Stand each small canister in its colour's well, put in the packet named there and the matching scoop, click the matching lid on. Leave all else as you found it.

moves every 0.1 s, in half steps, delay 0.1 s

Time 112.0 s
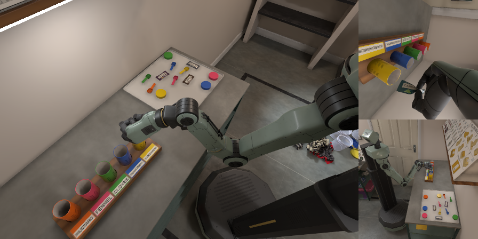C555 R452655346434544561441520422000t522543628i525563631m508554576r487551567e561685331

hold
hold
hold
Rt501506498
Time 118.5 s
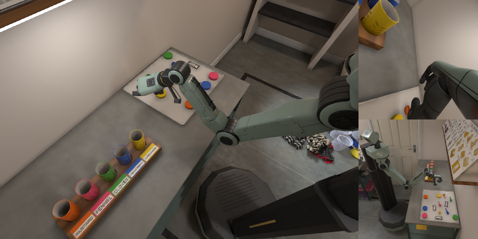C555 R466677406494588547401500488029t522523628i522590630m508552590r487548580e557679355

R524522621474548501500
R524524621475548504500
R525524619474546508500
R527524620477546511500
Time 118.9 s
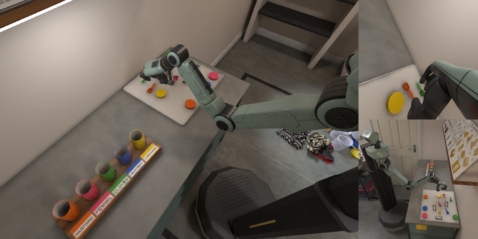C555 R472683432507596527403500525029t522523628i522590630m508552590r487548580e555672369

R528526619479548512500
R527530613479546515500
R521532594485538514500
R517534569489528512500
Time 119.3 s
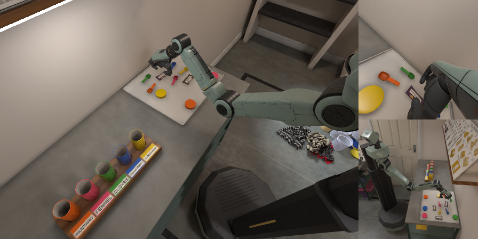C555 R478689457505600506418501557029t522523628i522590630m508552590r487548580e556664382

R511530540494518508500
R504524518499510504500
R499514504
R499506502
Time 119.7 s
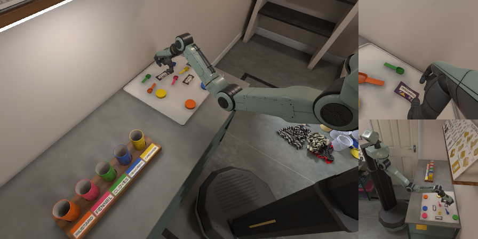C555 R480695467500600499428501569029t522523628i522590630m508552590r487548580e558661387

hold
hold
R500512500
R500528500
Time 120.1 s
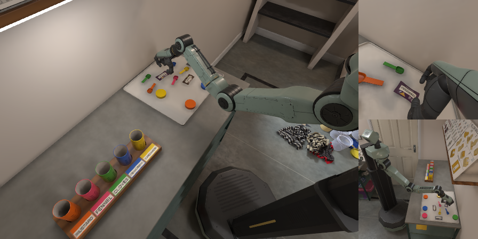C555 R480696468500600500428500569029t522523628i522590630m508552590r487548580e558661387

R501540498
R501544498
R500534500
R500518500
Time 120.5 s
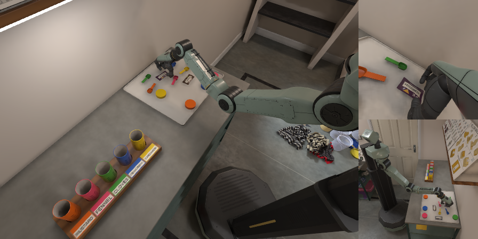C555 R480704468500600500428500569029t522523628i522590630m508552590r487548580e559663385

hold
R502502501
hold
R500500500
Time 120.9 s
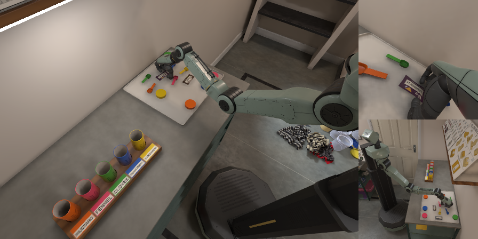C555 R480706468500600500428500569029t522523628i522590630m508552590r487548580e560663385

Rt500501500i500498500
Rt500504500i501495500
hold
Rt500505500i501495500
Ri500495500
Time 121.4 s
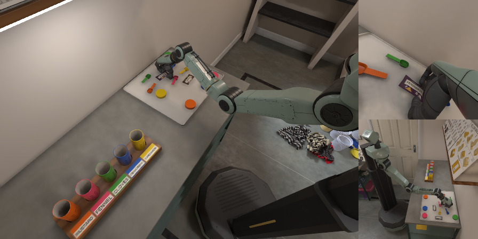C555 R480706468500600500428500569024t522526628i523585630m508552590r487548580e560663385

Rt500503500i500495500
Rt500502500i500495500
Rt500503500i501495500
Rt500503500i501495500
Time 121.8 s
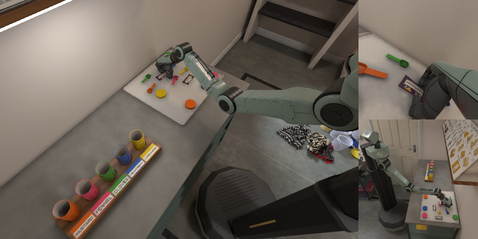C555 R480706468500600500428500569017t522530629i523580630m508552590r487548580e560663385

Rt500504500i501495500
Rt500504500i500495500
Rt500504500i500495500
Rt500504500i501494500
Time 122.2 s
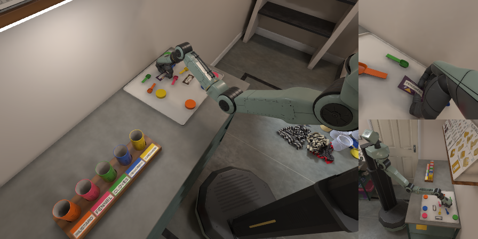C555 R480706468500600500428500569011t522533629i524575631m508552590r487548580e560663385

Rt500504500i501494500
Rt500504499i501494499
Rt500505499i501493499
Ri501493499
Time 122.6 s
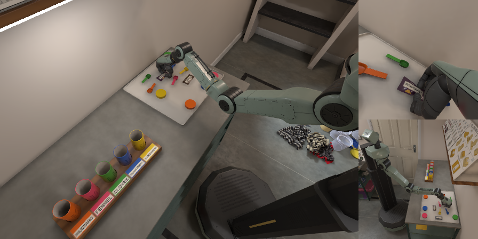C555 R480706468500600500428500569006t522536629i524569632m508552590r487548580e560663385

Rt500505500i501494499
Rt500501499i500498498
Rt500504498i500495497m500500499r500500499
Rt501507497i501493496m500499496r500500496
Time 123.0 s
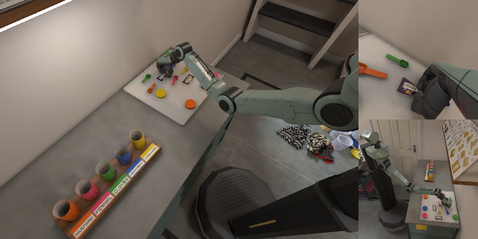C555 R480706468500600500428500569001t522538630i525565632m508552590r487548580e560663385

Rt501508497
R500496500i501494497m500500496r500500496
R500482497m500500496r500500497
R497464493501498498500t501506498i501495498m500500496r500500497
